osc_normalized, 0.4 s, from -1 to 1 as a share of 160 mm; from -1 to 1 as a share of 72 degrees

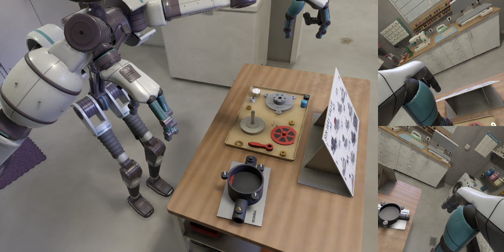R 648 -247 1293, 0 0 -100, 100 0 0, 119, tips 21 -14 152, 30 130 154, 6 130 155. L 803 308 1310, -1 -1 -100, -88 -48 1, 49, tips 21 -8 153, 21 -100 154, 9 -54 93. Base. Camera 1124 -569 1795, -52 49 -69, 76 64 -12

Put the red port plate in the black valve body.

[0.000, 0.000, 0.000, 0.000, 0.000, 0.000, -1.00, 0.000, 0.000, 0.000, 0.000, 0.000, 0.000, 0.000, 0.000, 0.000, 0.533, -0.057, -0.078, 0.000, 0.002, 0.316, 0.57, 0.001, -0.079, 0.000, 0.006, 0.065, 0.000, 0.000, 0.000, 0.000, 0.000, 0.000, 0.000]
